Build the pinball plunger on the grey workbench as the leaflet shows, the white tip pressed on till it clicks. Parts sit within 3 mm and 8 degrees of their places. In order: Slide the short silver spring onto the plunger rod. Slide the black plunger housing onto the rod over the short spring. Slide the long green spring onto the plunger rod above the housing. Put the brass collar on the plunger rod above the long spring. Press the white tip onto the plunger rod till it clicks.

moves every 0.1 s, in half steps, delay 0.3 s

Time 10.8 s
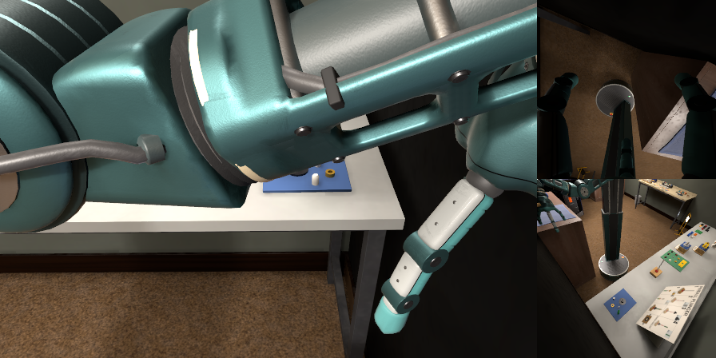C536 R537560298500600500484500401148t500416653i573542653m427542653e472521290

hold
R492498509500500497500t500505500i496498500m504498500
R480496525499500494500
R464500543500498487500i496498500m504498500
R449506559501494480500t500503500i496498500m504498500
R439516571503490474500t500503500i496498500m504498500
R431522578504488470500t500503500
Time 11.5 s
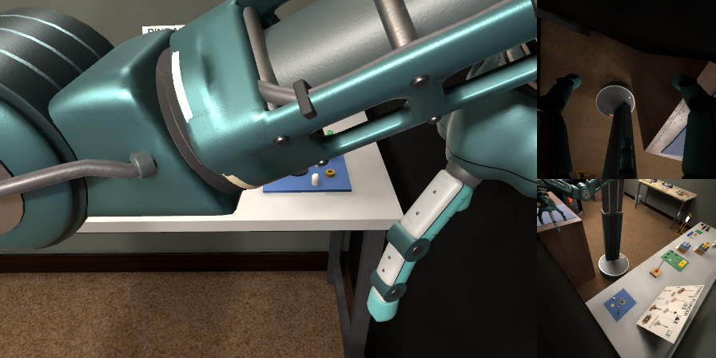C536 R534559303505600500484501401142t500421653i569540653m431540653e468529292

R430526579504484470500t500503500i497498500m503498500
R431528581504480470500t500503500i497498500m503498500
R434530577506478471500t500503500i497498500m503498500
R435532576507478472500t500503500i497498500m503498500
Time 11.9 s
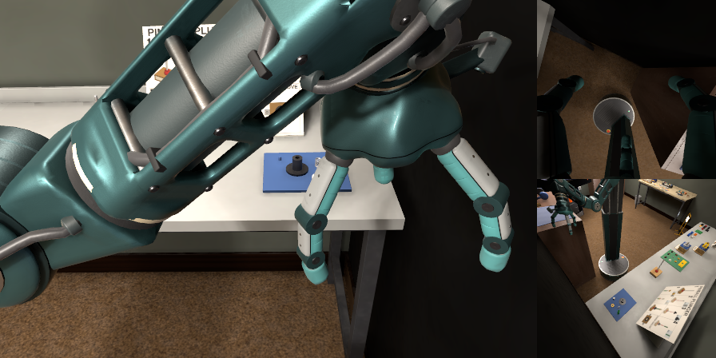C536 R520564319526597504494505400133t500425653i564537653m436537653e451548300

R436534574506476477500t500503500i497498500m503498500
R438536576506474484500t500503500i497498500m503498500
R438540576504472493500t500503500i497498500m503498500
R439542577503472500500t500503500i497498500m503498500
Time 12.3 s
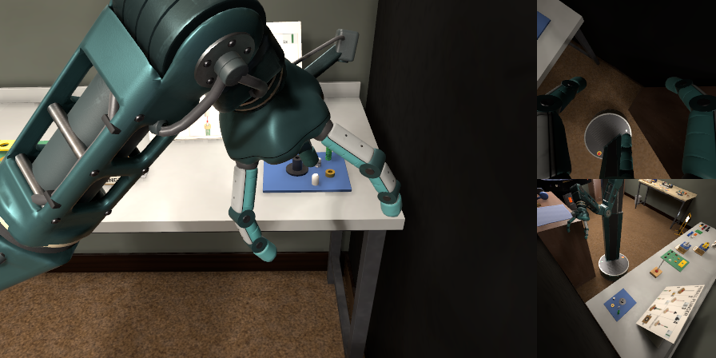C536 R506570335544589513512509401124t500429653i561535653m439535653e431561304

R442544577503472503500t500503500i497498500m503498500
R442548574505474504500t500503500i496498500m503498500
R440552573506476502500t500503500m504498500
R442554571504476501500t500503500i496498500m504498500
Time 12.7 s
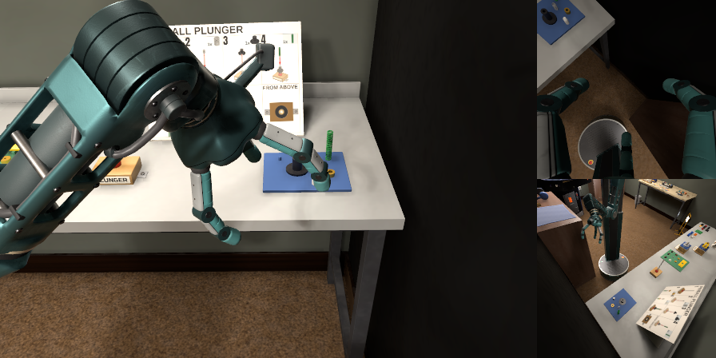C536 R493579352542587524532510406117t500432653i557533653m443533653e420565307

R444560568503480500500t500503500i496498500m504498500
R447564565503484500500t500503500i496498500m504498500
R453568554501488498500t500503500i496498500m504498500
R464568540501492498500t500504500i496498500m504498500
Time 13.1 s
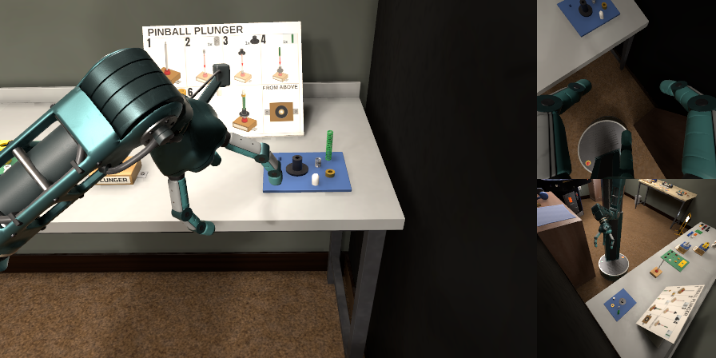C536 R482589365537587532546513412109t500435653i554531653m446531653e414566307

R477560525500494500500t500504500i496498500m504498500
R487550513t500504500i496498500m504498500
R496532505t500504500i496498500m504498500
R499514502i496498500m504498500
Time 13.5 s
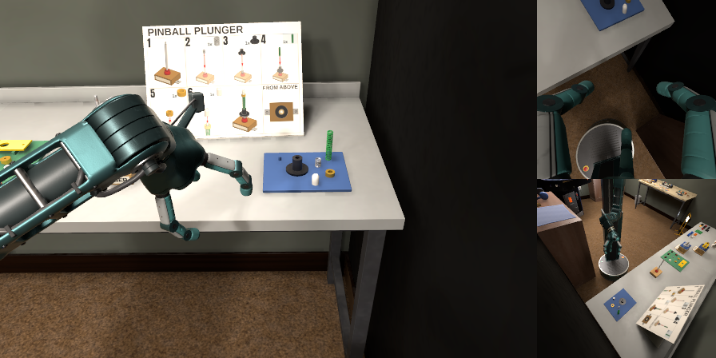C536 R473605376535587535553513416098t500440653i549528653m451528653e406568307

Rt500503500i496498500m504498500
Rt500503500i496498500m504498500
Rt500504500i496498500m504498500
Rt500504500i496498500m504497500
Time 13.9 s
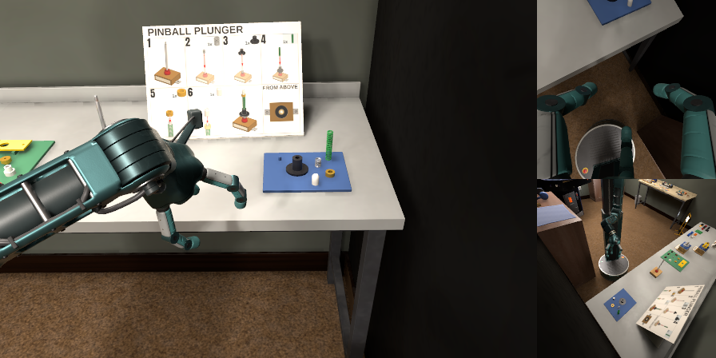C536 R472609377535587535553513416088t500445653i544525653m456525653e406568307

Rt500505500i496497500m504497500
Rt500505500i496497500m504497500 B502500499
Rt500505500i496497500m505497500 B508500497
Rt500505500i495497500m505497500 B518500494
Rt500505500i495497500m505497500 B529500491
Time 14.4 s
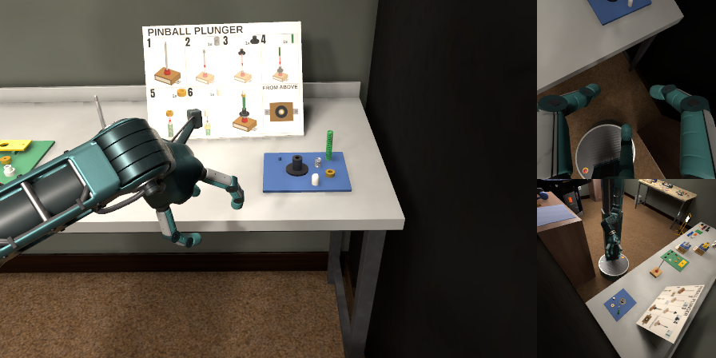C536 R472609377535587535553513416078t500450653i540523653m460523653e406568307

Rt500505500i495497500m505497500 B539500488
Rt500505500i495497500m505497500 B548499484
R503504505t500505500i495497500m505497500 B555499481
Rt500506500i495497500m505497500 B560499481
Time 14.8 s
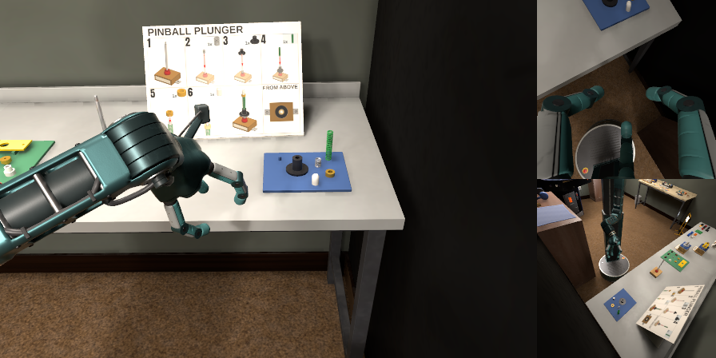C536 R477608383536586535552513415066t500456653i534520653m466520653e410568317

Rt500506500i495497500m505497500 B564499481
Rt500506500i495497500m505497500 B568499478
Rt500506500i495497500m505497500 B570498478
Rt500506500i495497500m505497500 B570498478
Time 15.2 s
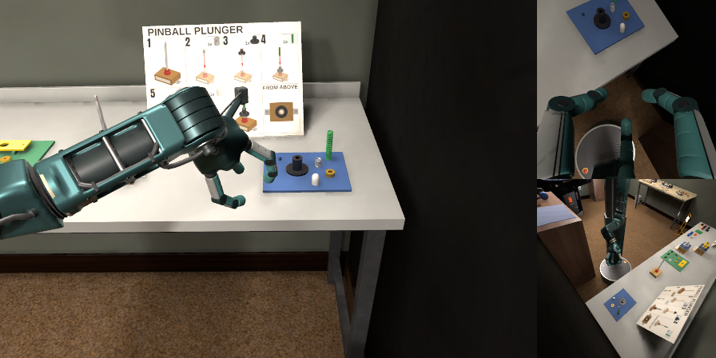C536 R491609401537587533547513413052t500462653i529517653m472516653e422568338

Rt500506500i495497500m505497500 B568499480
R501500498t500506500i495497500m505497500 B564499481
Rt500506500i495497500m505497500 B559499481
Rt500506500i495497500m505497500 B552499483
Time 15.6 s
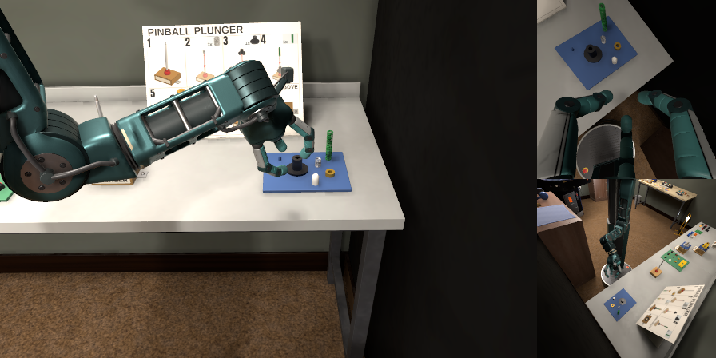C536 R508609418539587530542513410040t500469653i524514653m477513653e433568357

Rt500506500i495497500m505497500 B545499486
Rt500506500i495497500m505497500 B536499489
Rt500506500i495497500m505497500 B526500492
Rt500506500i495497500m505497500 B516500496
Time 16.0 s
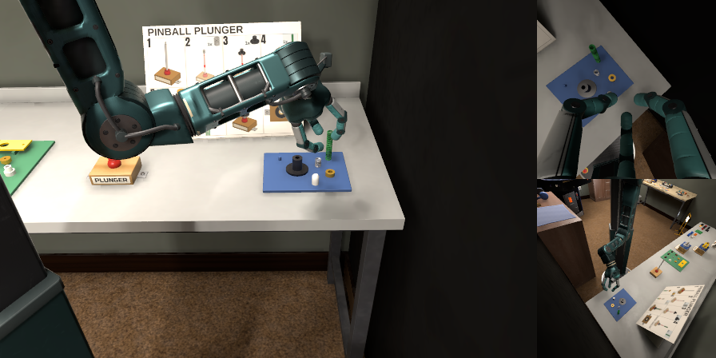C536 R527609437541587528536513408025t500477653i517510653m483510653e450568382

R495496496501500498500t500506500i495497500m505497500
Rt500506499i494497499m506497499
Rt500506499i494497499m506497499
Rt500505500i495497500m505497500
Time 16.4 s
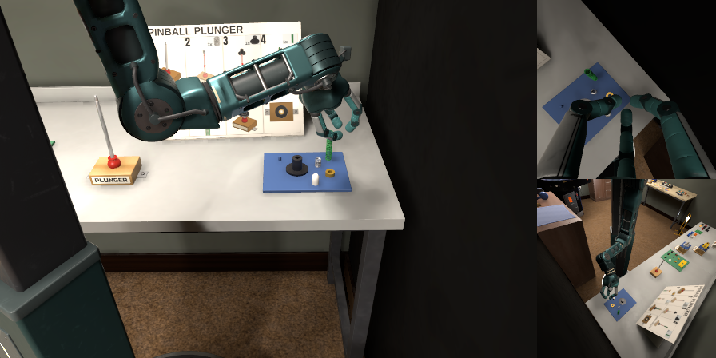C536 R534609443541587527534513407011t500485653i512507653m489507653e454568388

Rt500504500i496498500m504498500
Rt500505500
Rt500505497i492495495m509495495
Rt500505498i492496496m508496496
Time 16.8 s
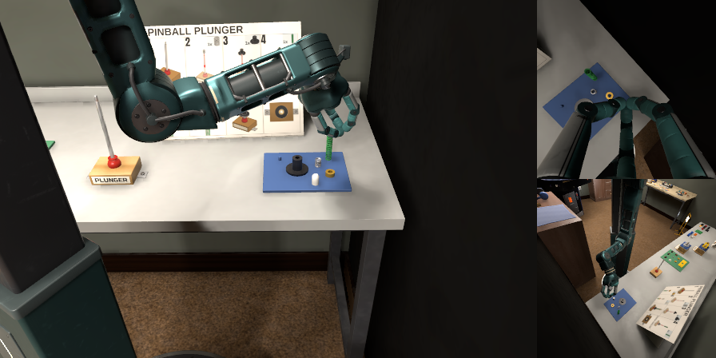C536 R534609442542586528534513407001t500491653i507504654m493504654e454568388

hold
hold
R500500503
R494496516498498499500
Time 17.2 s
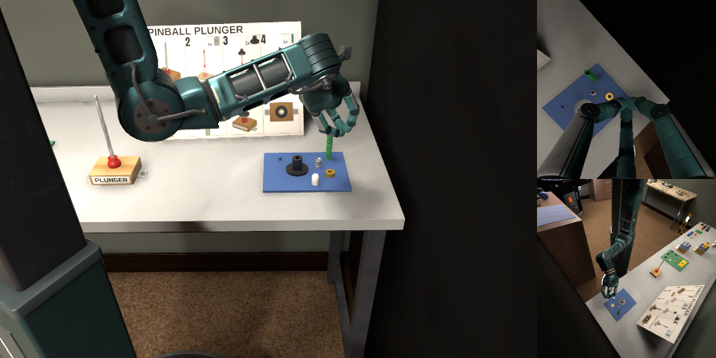C536 R534609443542587527534513407000t500492653i507504654m494504654e454568388

R487492531497496497500m507496496
R476504548493490496500
R472520560488484495500
R474536556487482494500
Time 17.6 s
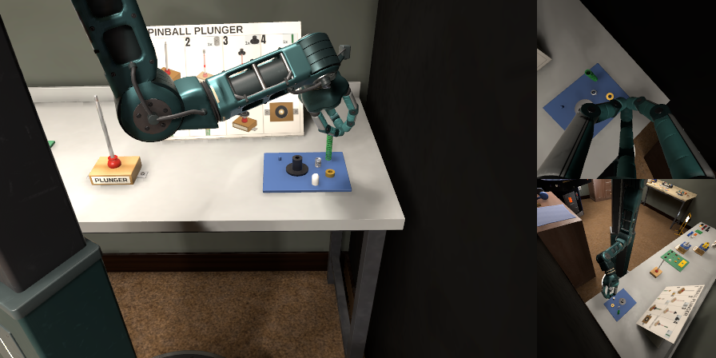C536 R533608445542586527535512407000t500492653i507504654m494504654e454568388

R480542546489484494500m506496496
R487542528493488496500i494496496
R493534515
R496520505
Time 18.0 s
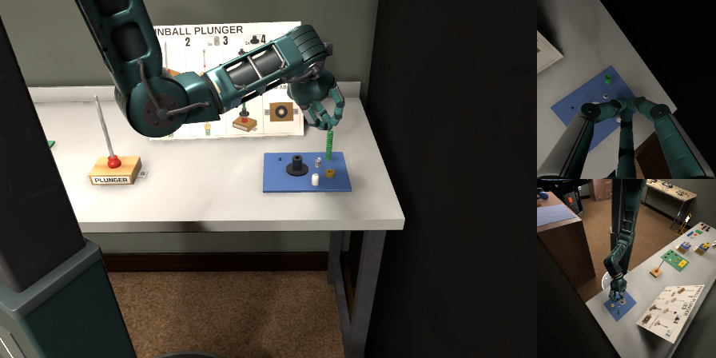C536 R528613456543587524545503411000t500492653i507504654m494504654e455567392

hold
R500500500500500500500
hold
Rt500492499
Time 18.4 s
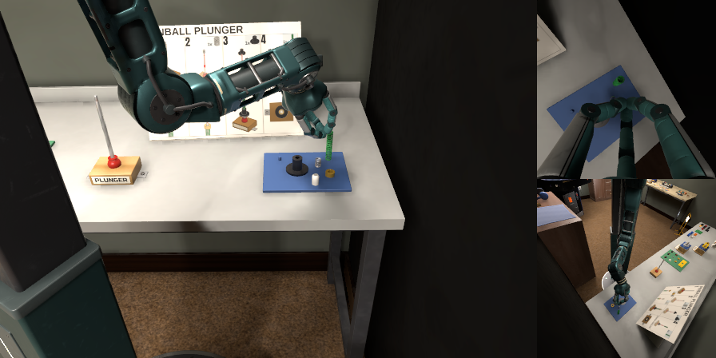C536 R526619459543587524549500413000t500492653i507504654m494504654e455567392

Rt500485498
Rt500484499
Rt500485500
Rt500491501i493496497
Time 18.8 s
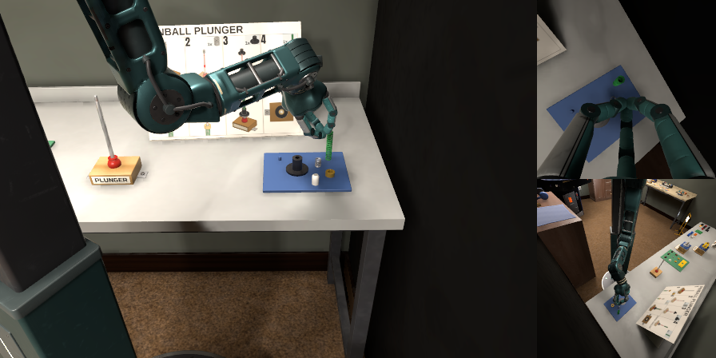C536 R526619459543587524549500413001t500489652i506504653m494504653e456567393

Rm507496497
hold
hold
Ri493496496m507496496
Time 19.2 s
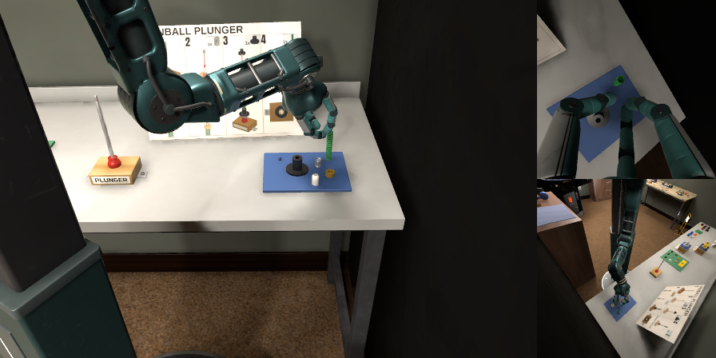C536 R526619459543587524549500413012t500471652i506504653m494504653e456567393

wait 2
R501518498
R501538498498500499500
R501556498
R502564501
R500566500
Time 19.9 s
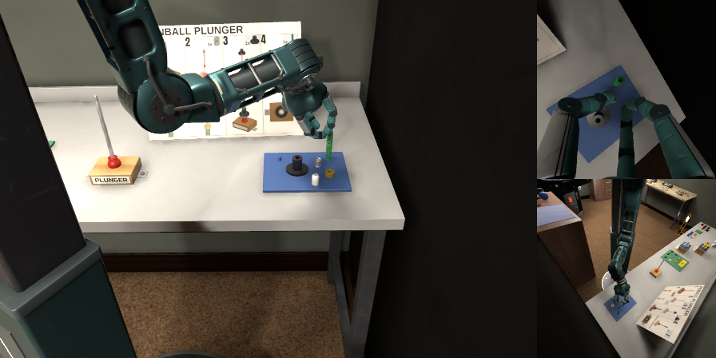C536 R526622459543587524548500413012t500471653i506504654m494503654e456567393

R500560500
R500550500
R500536500
R497520500
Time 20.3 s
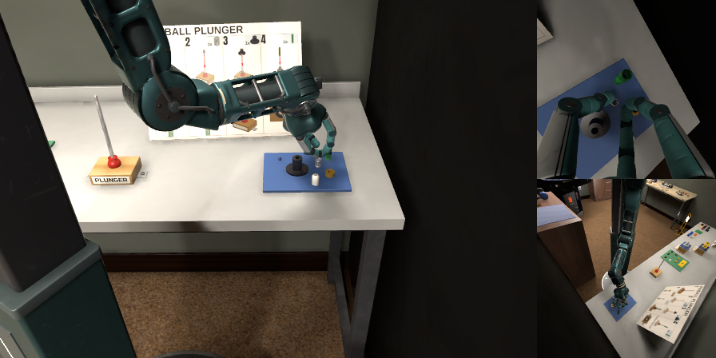C536 R527635459543587523548499413012t500471653i506504654m494503654e458567394

R497506503
hold
hold
hold
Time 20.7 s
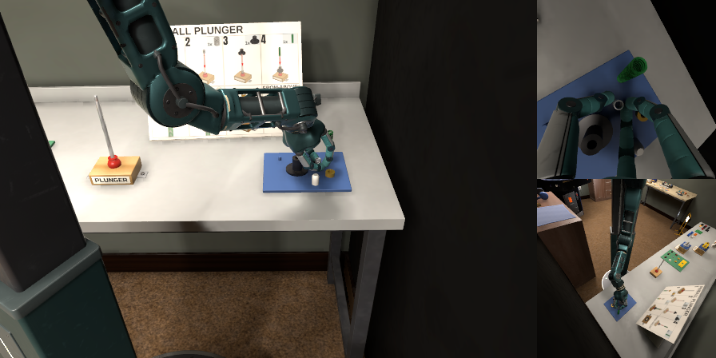C536 R527641459544587523548499413012t500471653i506504654m494503654e460566395

Rt500502501
hold
Rt500503501
Rt500503501
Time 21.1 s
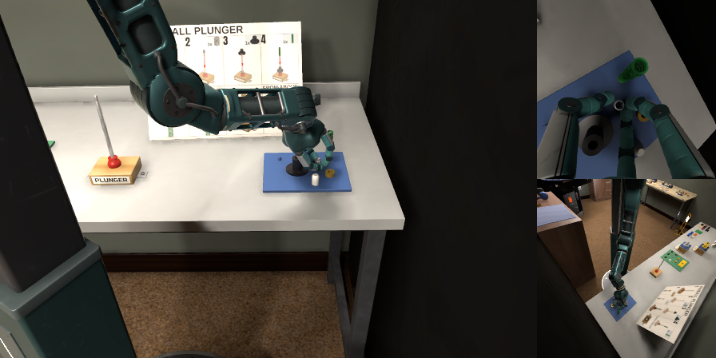C536 R527641459544587523548499413012t500471653i506504654m494503653e460566395

hold
Rt500503500
Rt500503500
Rt500503500
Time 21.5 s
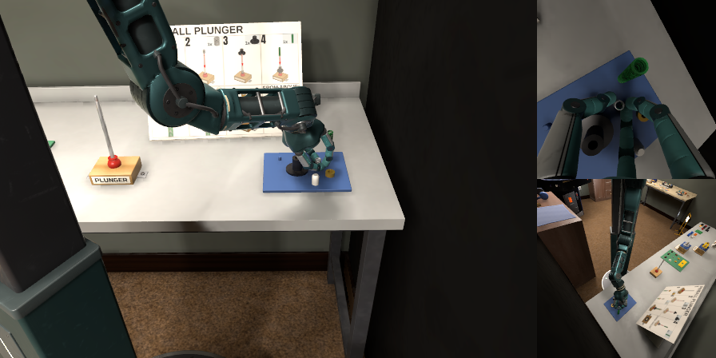C536 R526641459544587523548499413010t500474654i506504654m494503653e460566395

Rt500503500
hold
hold
R499482502
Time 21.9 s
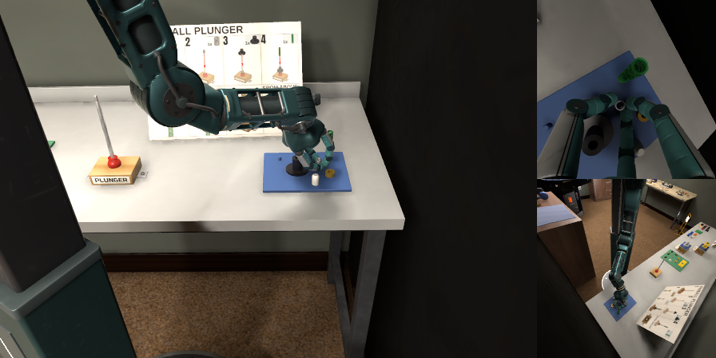C536 R527641459544587523548499413009t500476655i506504654m494503654e460566395

R496458502500498500500
R485436503504496498500
R466428506505492497500
R446426510507486495500
